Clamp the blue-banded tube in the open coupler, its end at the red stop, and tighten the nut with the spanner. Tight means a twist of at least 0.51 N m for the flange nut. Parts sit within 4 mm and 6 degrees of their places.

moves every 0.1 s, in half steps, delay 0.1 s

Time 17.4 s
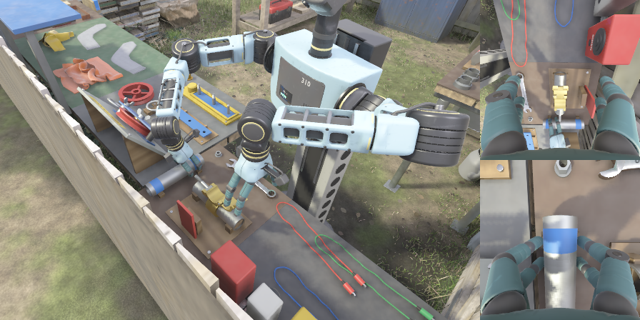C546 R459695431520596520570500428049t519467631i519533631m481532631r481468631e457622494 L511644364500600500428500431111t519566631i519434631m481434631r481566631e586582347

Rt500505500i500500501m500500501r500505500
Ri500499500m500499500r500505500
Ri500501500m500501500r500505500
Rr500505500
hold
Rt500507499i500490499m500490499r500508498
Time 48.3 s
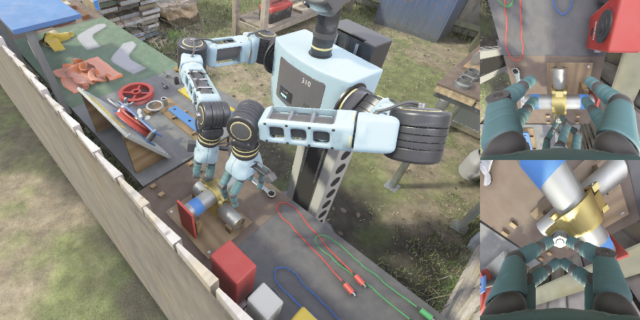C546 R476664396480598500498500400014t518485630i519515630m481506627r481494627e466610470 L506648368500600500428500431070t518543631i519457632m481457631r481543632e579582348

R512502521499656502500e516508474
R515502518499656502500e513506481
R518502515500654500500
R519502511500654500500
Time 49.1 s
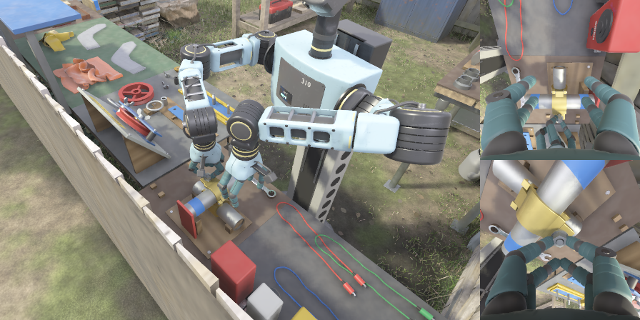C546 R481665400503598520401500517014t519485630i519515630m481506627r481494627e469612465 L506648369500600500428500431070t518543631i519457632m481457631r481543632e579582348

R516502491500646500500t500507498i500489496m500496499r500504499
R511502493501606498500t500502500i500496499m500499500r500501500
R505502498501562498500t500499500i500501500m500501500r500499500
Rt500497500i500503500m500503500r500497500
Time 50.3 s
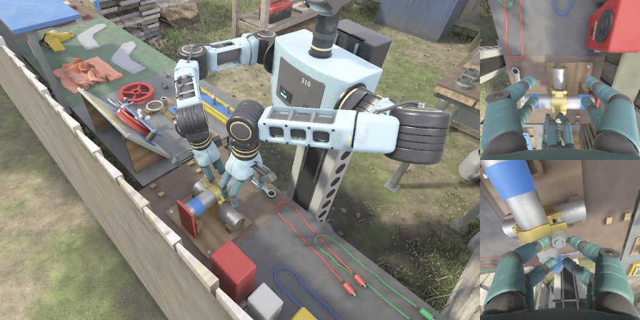C546 R484665398517598511447500585025t518479630i519520630m481512628r481488628e467614469 L506648369500600500428500431070t518543631i519457632m481457631r481543632e579582348

R485496512500360500500m500507502r500493502e515488476
R484496509500354500500t500499500i500501501r500495502e512490483
R483498507500352500500m500503501e509492486
R482498502500352500500r500498501e504492495
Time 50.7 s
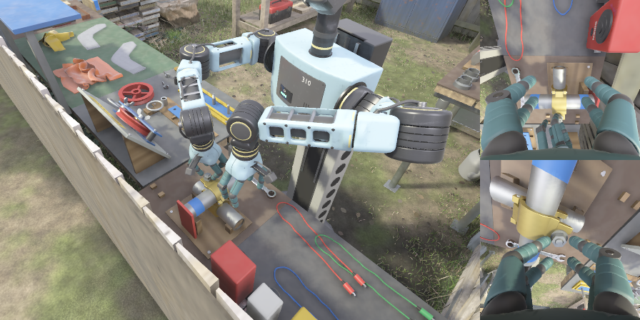C546 R481664400505598520404500528026t518479631i519521631m481520630r481481630e469612465 L506648368500600500428500431070t518543631i519457632m481457631r481543632e579581348

R481496500500352500500e499490502
R483496494500352500500e497486508
R486498493500352500500
R489498490502352501500
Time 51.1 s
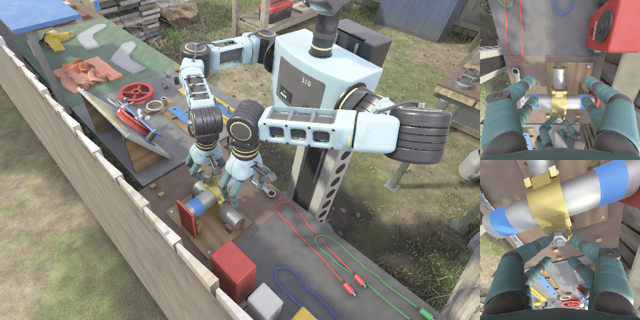C546 R478664399489598517415500447027t518478631i519521631m481521631r481479631e469610466 L506648368500600500428500431070t518543631i519457632m481457631r481543632e579582348

R492498487502352501500
R495498485500354500500e484494526
R500500483500354500500
R504500484500352500500
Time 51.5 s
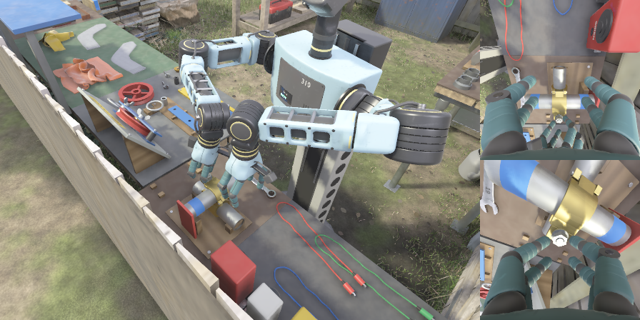C546 R476664397480598504481500402027t518478631i519521631m481521631r481479631e467610469 L506648368500600500428500431070t518543631i519457632m481457631r481543632e579582348

R507500486500352500500
R511498487500352500500
R514498490500352500500e485510531
R516500491500352500500e488514521
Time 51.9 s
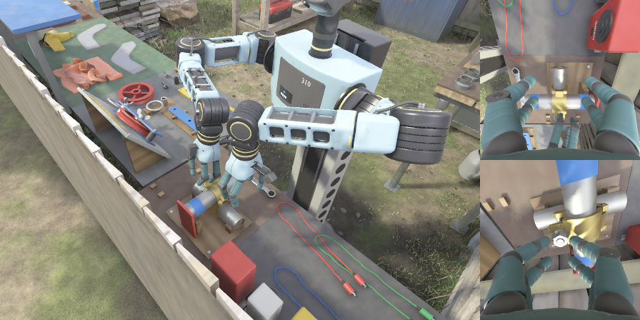C546 R477664393484598488560500420027t518478631i519521631m481521631r481479631e464611474 L506648368500600500428500431070t518543631i519457632m481457631r481543632e579582348

R518500496500352500500e490512522
R520500499498352499500
R518500502498352499500
R519500505498352499500
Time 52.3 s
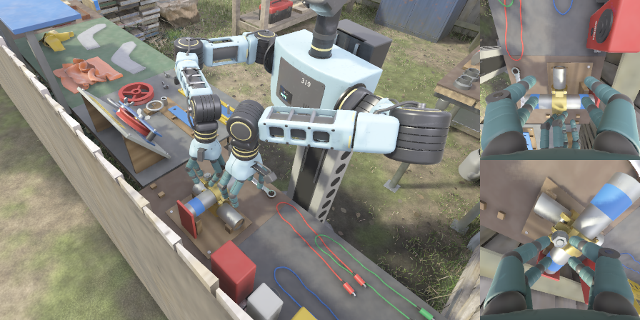C546 R480664392498598480599500490027t518478631i519521631m481521631r481479631e462613477 L506648369500600500428500431070t518543631i519457632m481457631r481543632e579582348

R518502509500352500500e505516487
R517502512500352500500
R514502516500360500500
R510500514498398499500
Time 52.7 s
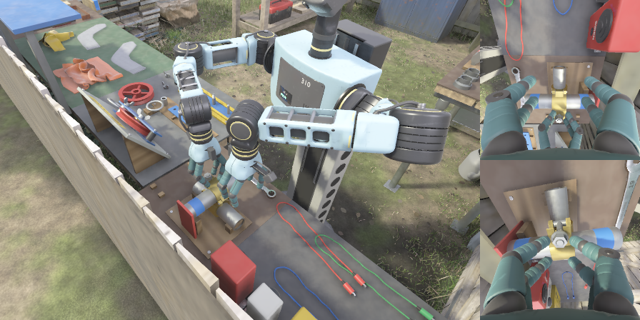C546 R483664393514598485575499567027t518478631i519521631m481521631r481479631e463616476 L506648369500600500428500431070t518543631i519457632m481457631r481543632e579582348

hold
hold
hold
R501498503500498500500
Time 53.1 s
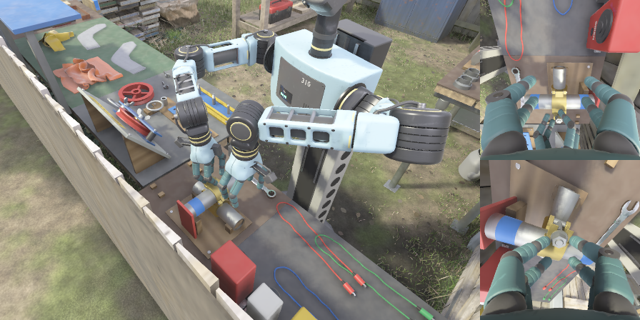C546 R484665394519598492539500592027t518478631i519521631m481521631r481479631e463617475 L506648368500600500428500431070t518543631i519457632m481457631r481543632e579582348

hold
hold
hold
R500498500499506502500t500505500i500494500m500496500r500505500
R501496498499510502500
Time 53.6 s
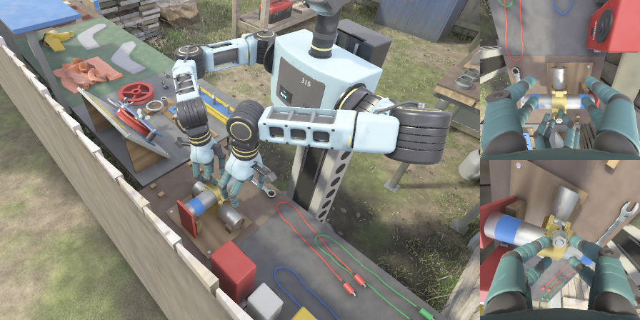C546 R484665394519598493538499592027t518478631i519521631m481521631r481479631e463617474 L506648368500600500428500431070t518543631i519457632m481457631r481543632e579582348

Rt500505500i500494500m500496500r500505500
R500498500498514499500t500504500i500496500m500496500r500504500
R497500497498548499500t500501499i500496498m500498499r500503499
R494500494500590500500t500505498i500490496m500493497r500508497e493492514
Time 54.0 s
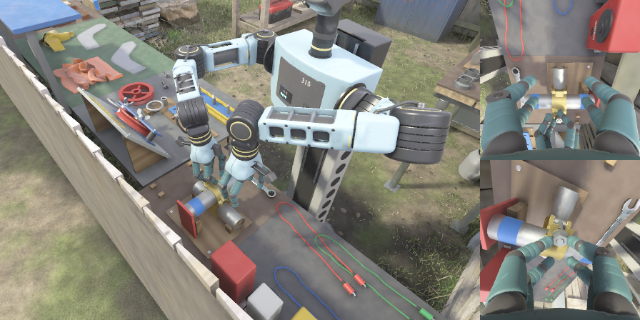C546 R484664394518598491543500590017t518484631i519517632m481517631r481484631e463617474 L506648369500600500428500431070t518543631i519457632m481457631r481543632e579582348

R490500492500624500500t500508496i500484493m500488495r500513494e493486514
R486498491499640502500t500510496i500483493m500487495r500513494e495478515
R483498494497644501500i500483493m500490496e497480509
R482498498498646499500m500494498e500482500
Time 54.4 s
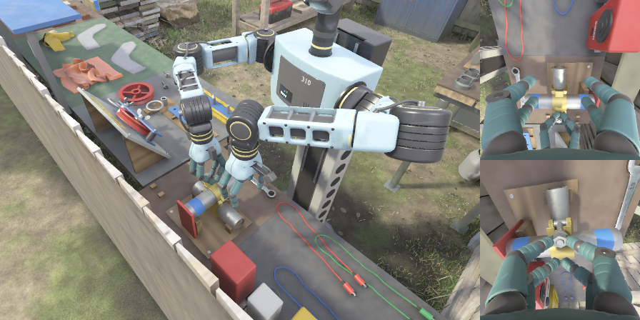C546 R482664392510598483585500552014t518485630i519515631m481508627r481494627e462615477 L506648369500600500428500431070t518543631i519457632m481457631r481543632e579581348

R482498502498646499500r500505498e504480495 Le496500501
R482498504498646499500e508482484
R484498509498646499500e511480481
R485498512498648499500
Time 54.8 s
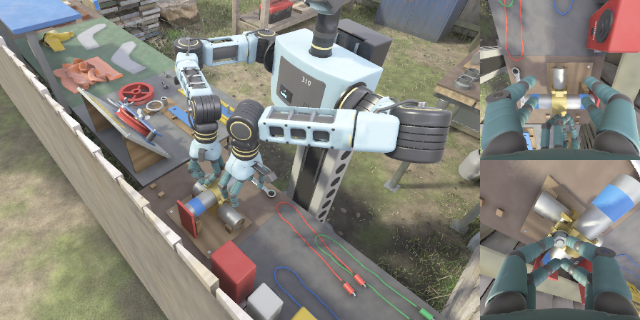C546 R479665392494598480596500474014t518485630i519515631m481507627r481494627e462612477 L506648369500600500428500431070t518543631i519457632m481457631r481543632e579582348

R486498516499648502500
R489498517499648502500
R493498519500646500500
R497498520500646500500e519498466
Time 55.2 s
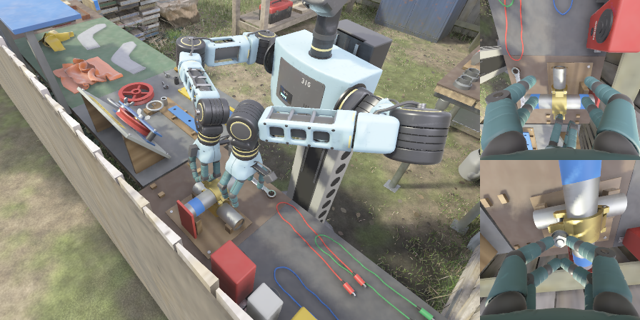C546 R476665394481598490546500411014t518485630i519515631m481507627r481494627e465610473 L506648369500600500428500431070t518543631i519457632m481457631r481543632e579582348

R501498522500646500500e520494469
R505498521499648502500
R508498520499648502500
R513498517499648502500
